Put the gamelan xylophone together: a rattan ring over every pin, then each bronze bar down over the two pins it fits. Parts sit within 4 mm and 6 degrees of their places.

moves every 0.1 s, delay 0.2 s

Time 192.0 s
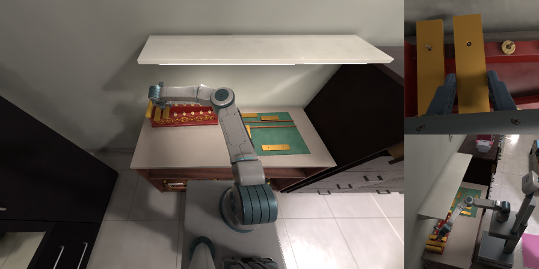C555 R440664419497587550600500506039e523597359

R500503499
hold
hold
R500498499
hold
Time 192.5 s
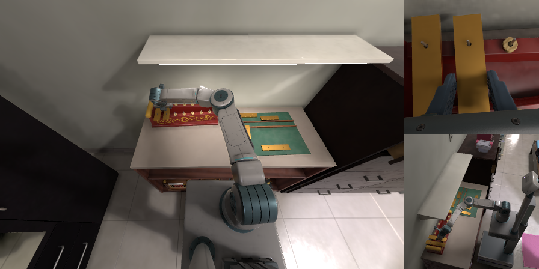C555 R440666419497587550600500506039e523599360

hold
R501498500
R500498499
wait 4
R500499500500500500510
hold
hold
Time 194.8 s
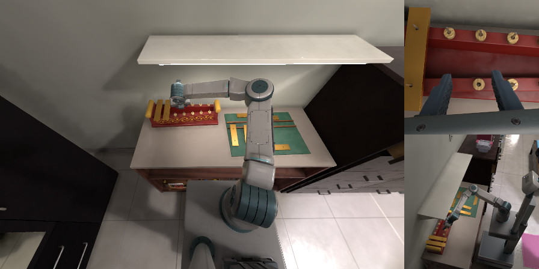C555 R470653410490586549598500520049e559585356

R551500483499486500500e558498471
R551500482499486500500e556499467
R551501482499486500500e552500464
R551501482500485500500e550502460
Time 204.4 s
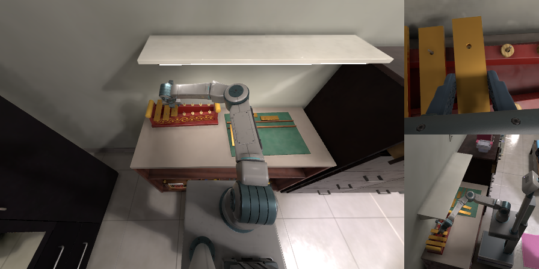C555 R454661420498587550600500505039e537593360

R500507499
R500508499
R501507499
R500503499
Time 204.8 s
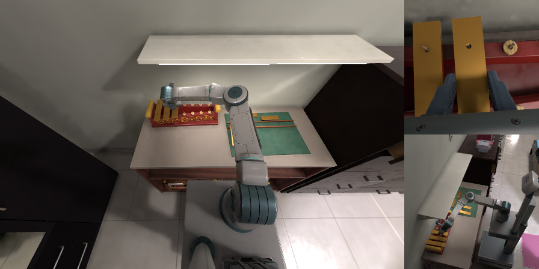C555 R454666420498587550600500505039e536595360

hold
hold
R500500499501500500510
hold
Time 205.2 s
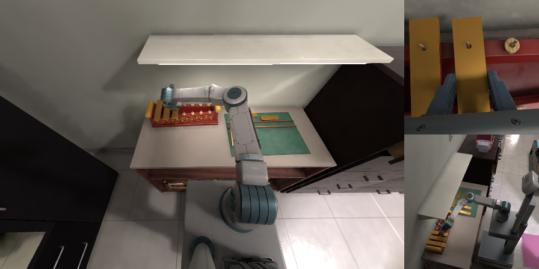C555 R454667420498587550600500505039e536596361

hold
R501501501500500500500
R501494501
R501483500
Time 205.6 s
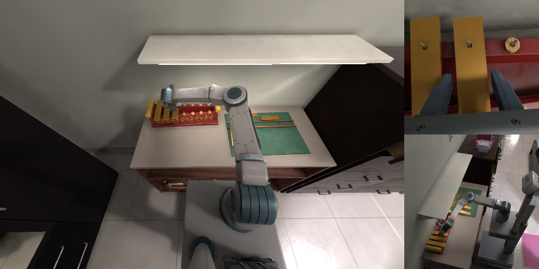C555 R454667420498586550600500505049e536596361

R507472496
R519467491
R533472486e536479494
R544484481e546484492
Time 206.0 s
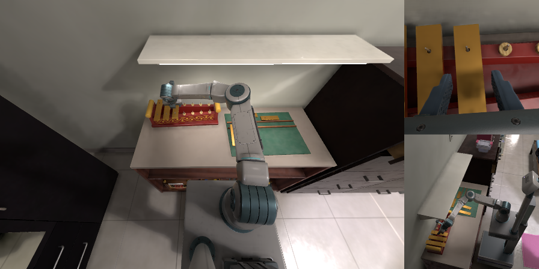C555 R456659419497586550600500505049e538592360

R549495478e550486489
R551499477499501500500e549486486
R551500477e548489484
R551501478499501500500e547490481
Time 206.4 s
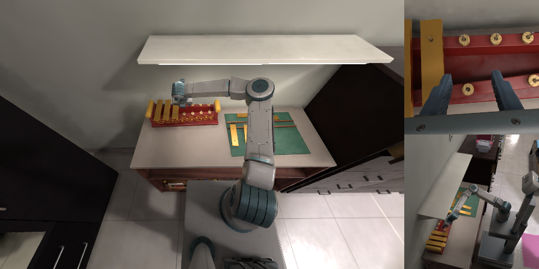C555 R475653412497586550600500505049e556584357

R551501478e547491478
R551500477499501500500e544493476
R550500477499502500504e544493473
R550501478e542492470
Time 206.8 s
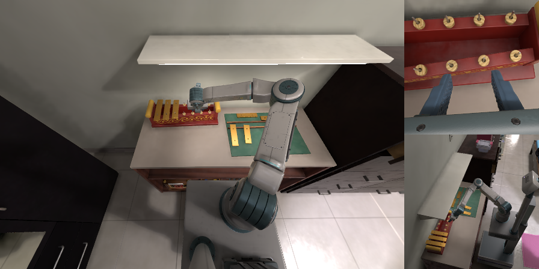C555 R496653402498587550600500504049e576580349

R550501478e541493466
R551501478499501499500e539494464
R551503478e539497461
R550508478e537500460
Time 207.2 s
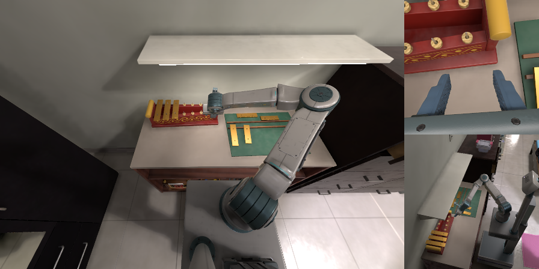C555 R518653393499587550600500502053e595576336

R548514478500501500500e535505460
R546520479e531510462
R543527481499501500500e527514466
R539531483499501500500e524518470
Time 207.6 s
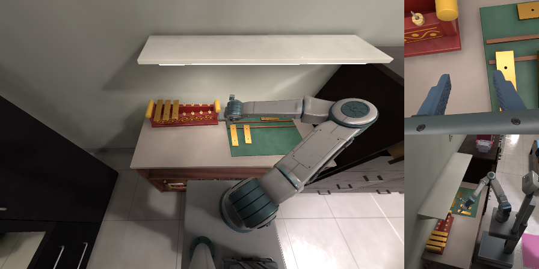C555 R539657384500587549600500501053e611577319

R530531487e519520478
R519527492e511519489
R509518496
R502508499
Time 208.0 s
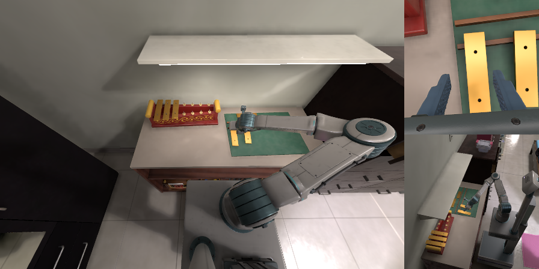C555 R553670378500587549600500500053e622584307

hold
R500500500
hold
hold
hold
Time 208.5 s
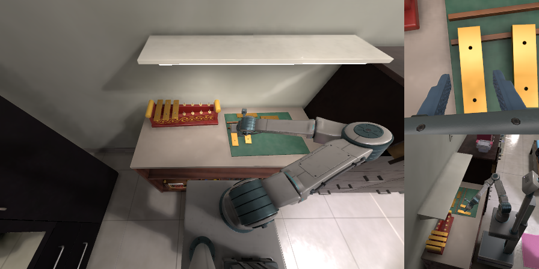C555 R555673377500587549600500500053e623587306

hold
R500501500
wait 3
R499507505
R499515509
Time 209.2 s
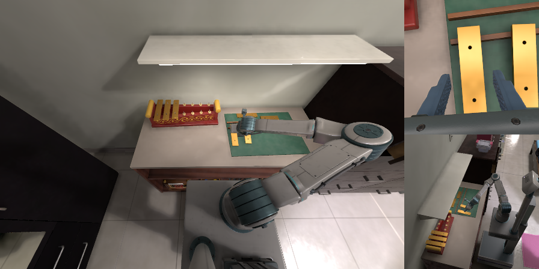C555 R555674377500587549600500500053e623587306

R499521510499500500500
R500523508
R500520505e499519508
R500516502e502517503
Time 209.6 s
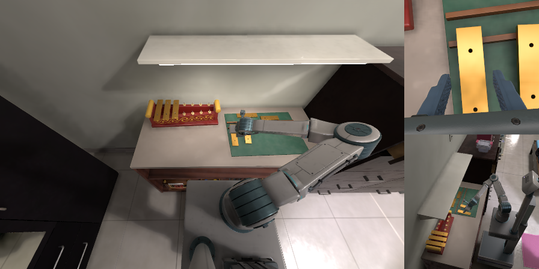C555 R554680381500588548600500500053e623591309

R501513500
R500511499
R500507500
hold
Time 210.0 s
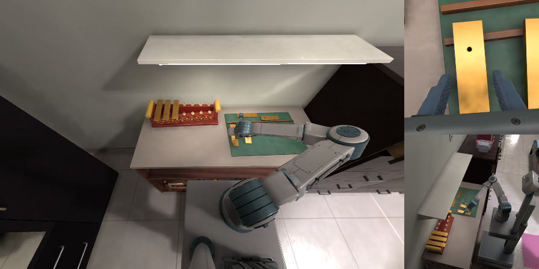C555 R555687381500588548600500500053e623598312

hold
hold
R500500500500500500478
hold
hold
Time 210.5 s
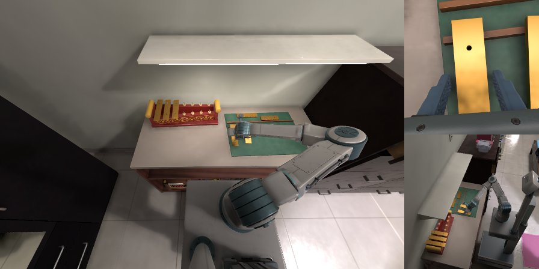C555 R554688381500588548600500500053e623600312

hold
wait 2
R500488500
R500475500
R499457500e496466492
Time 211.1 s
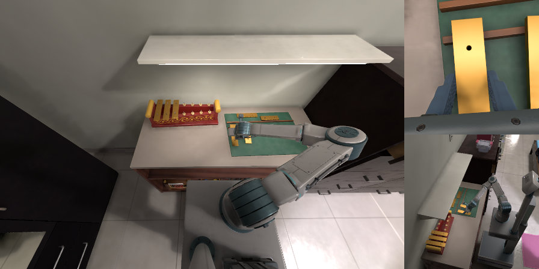C555 R555688381500588548600500500039e623600312

R499445499e496459486
R498441500500499500500e493455485
R494444503e489458489
R481454510500499500500e483470506
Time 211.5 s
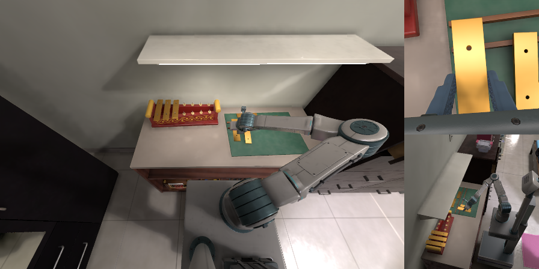C555 R554670381500588547600500500039e622587308

R467466516499499500500
R456481521
R452492524500499500500e469499545
R450497524499499500500e466505547
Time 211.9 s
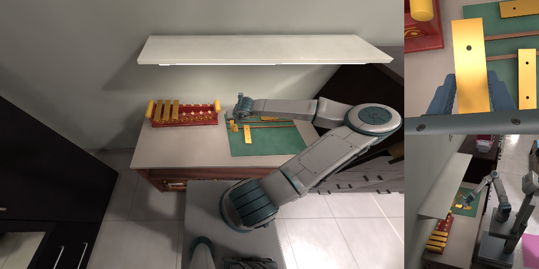C555 R545654386500589545600500501039e615573310

R450498524499499500500e464506544
R450498523499499500500
R450498522
R450497523500498500500e459507534
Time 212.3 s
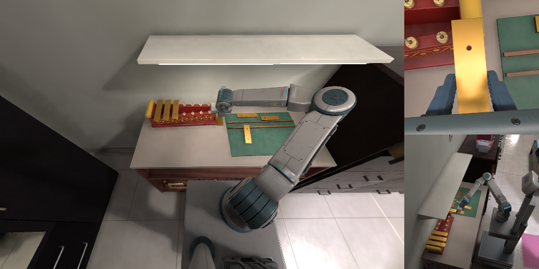C555 R526653395500590544600500502039e601574329

R450497523499498500500e458510532
R451497523e456510529
R451497523500499501500
R450497523500499501500
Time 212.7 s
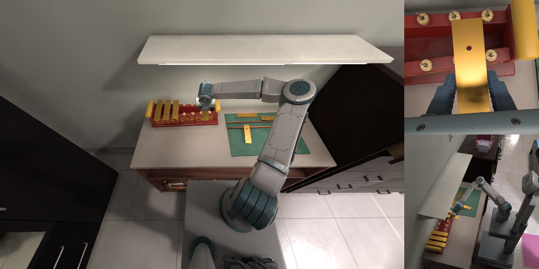C555 R502654406499591542600499504039e583577344

R451497523
R452500523500499500500e452515518
R456503521
R468509515
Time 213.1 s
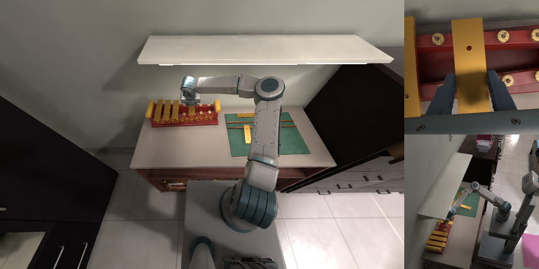C555 R481654415498591541600500505039e563581354

R482510509
R494506503
R500500501
hold
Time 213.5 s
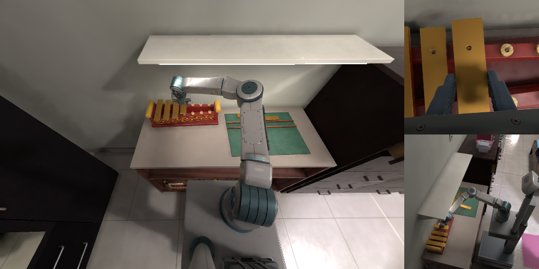C555 R469658421498591541600500506039e548588359

hold
hold
R500497499
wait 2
R500497499
hold
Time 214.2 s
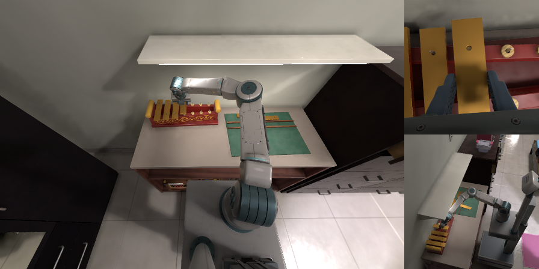C555 R469659421498591541600500506039e548588359

hold
R501501499
R501506499
R501509499
R500508499
R500507499
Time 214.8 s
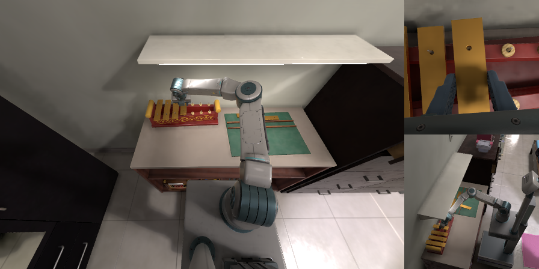C555 R469661421498591541600500506039e548589359

R500508499
R501508499
R501507499
R500503499
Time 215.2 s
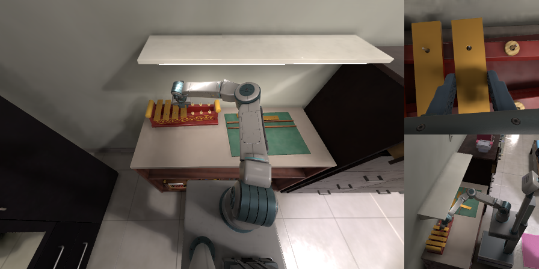C555 R469666421498591541600500506039e547591359

R500500499
hold
hold
R501500500500500500510
hold
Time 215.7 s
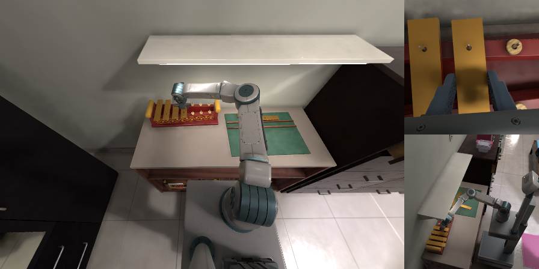C555 R469667421498591541600500506039e547592360

hold
hold
R500494499
R500481499e503493498
R508471500500501500500
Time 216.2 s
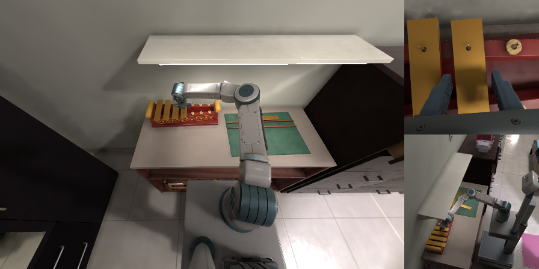C555 R469667421498591541600500506049e547593360

R524467502500503500500
R541473502501507500500
R553485502501512500500e534486490
R556495503501517500500e533491490
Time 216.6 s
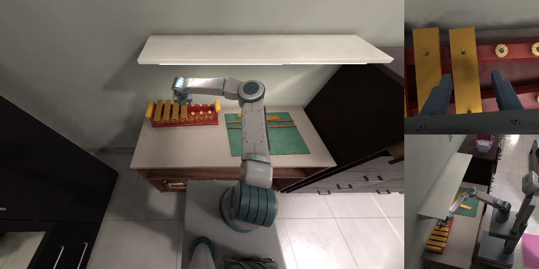C555 R473657422499591541600500504049e551587358

R554499503501519500500e528493490
R550500502501520500500e522493491
R547500502501520499500e518494492
R545500502501520499500e515494493
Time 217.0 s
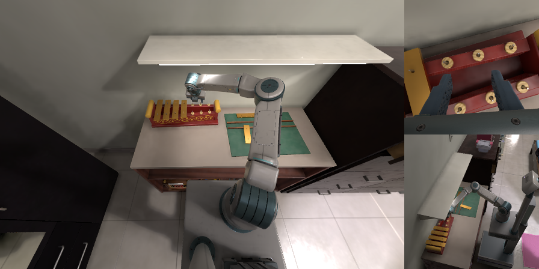C555 R495653423508590542598500482049e565582354

R543500502501520499500e514496493
R541500501501520499500
R540500501501519499500
R540500501501519499504
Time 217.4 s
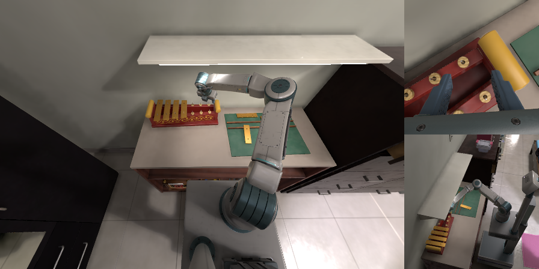C555 R515653424520590539589500454049e572580351

R540499501501520499500
R539500501501520499500e509501496
R539502501501520499500e509504497
R540506501500520499500e508506498
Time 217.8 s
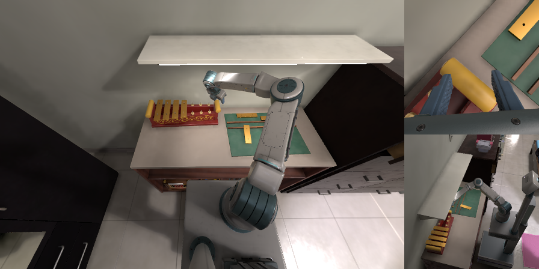C555 R532653425532589533572500430049e576578348

R540508501500520499500e507506499
R540511501501519499500e508508499
R541514500501519499500e507511501
R542519501500520499500e507515501
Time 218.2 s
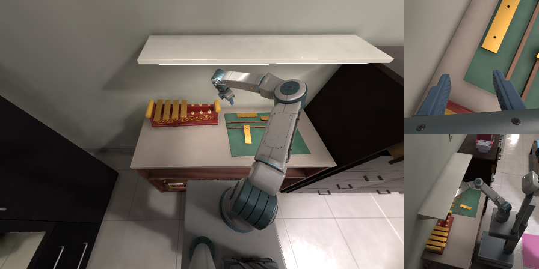C555 R549655425541588523548500413053e580580347

R545522501500520499500e508519502
R546527501501519498500e507520502
R545531501501517498500e506523503
R534531501500512499500
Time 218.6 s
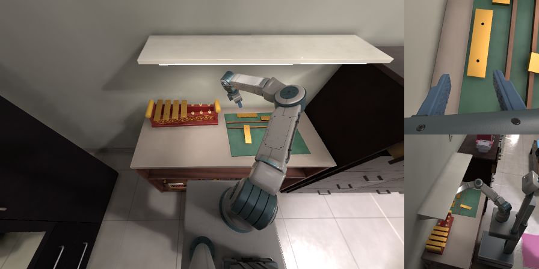C555 R567663426547587510521500402053e583586348

R521528501
R509519500
R502508500
hold
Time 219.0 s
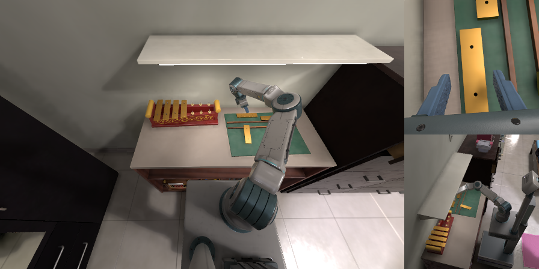C555 R581676426550587501503500400053e585596349

hold
hold
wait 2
R500500501
hold
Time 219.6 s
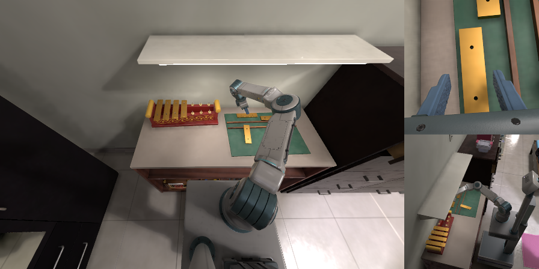C555 R582678426550587502504500400053e585597349

hold
hold
R506506499
R511512498
R512516498
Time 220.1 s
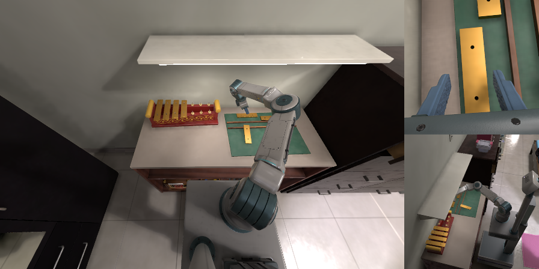C555 R582678427550587502504500400053e585597349

R509517498
R505516499
R502514500
R500512500
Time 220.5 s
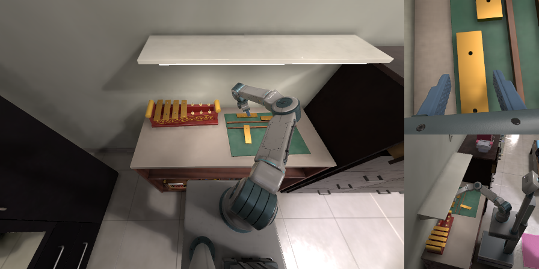C555 R586684426550587502504500400053e587600349

R500511500
R500507500
hold
R499500500
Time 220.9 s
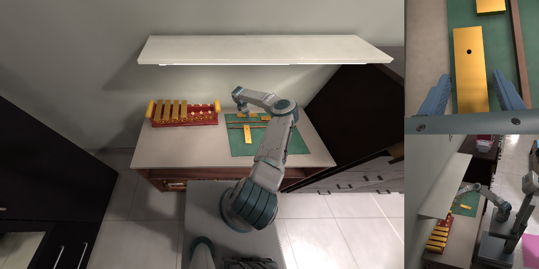C555 R587689426550587502504500400053e586603349

hold
R500500500500500500478
hold
hold
hold
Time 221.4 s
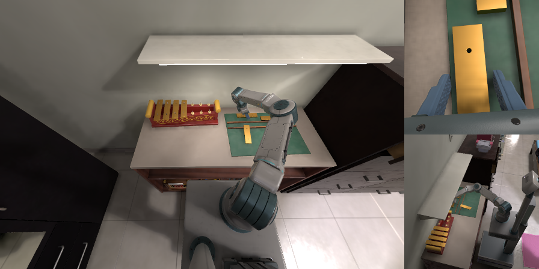C555 R586690426550587502504500400045e586604350

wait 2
R500487500500500500490
R499473500
R494456500501497500500e505475494
R486446499500492500500
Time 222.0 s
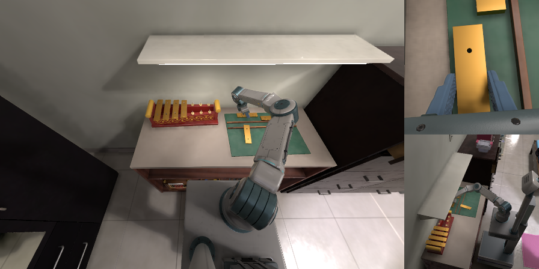C556 R586688425550587502504500400039e586603349

R474450499500487499500
R463460500500483499500
R459472500500481500500
R460476499500480500500e497483496
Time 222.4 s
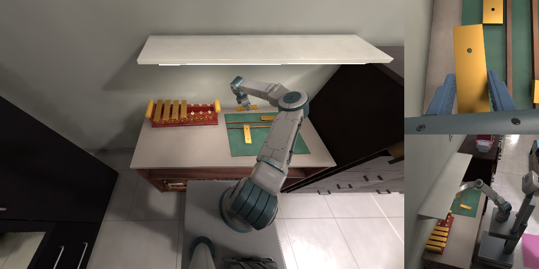C555 R578669426549587509518500402039e588590346

R462480499500480500500
R463482499500480500500
R464484500500481500500
R464486499500481500500
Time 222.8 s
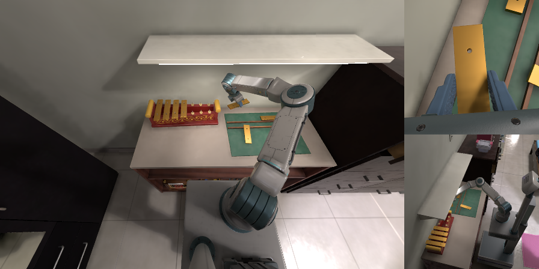C555 R562659425544587523546500411039e586582344

R464488499500480499500
R463489499500480499500e496494500
R463491499500481500500
R464493498500481500500
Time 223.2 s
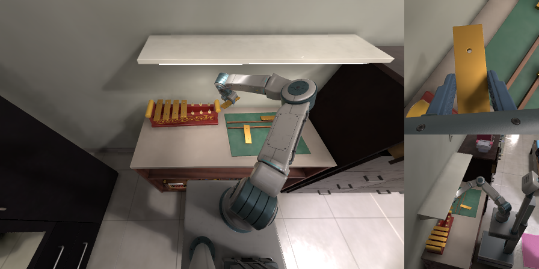C555 R547655425536587535570500428039e584577344

R464495498501480500500
R462496498500480500500
R461497499500481500500e494504505
R459498498500481500500
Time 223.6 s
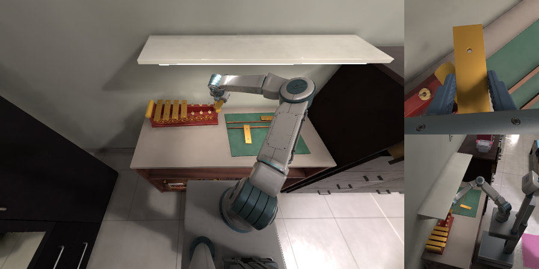C555 R531653425525586544587500451039e582576344

R459498498500481500500
R456498497500480500500
R451498497501480500500
R447498497501481500500e480508512
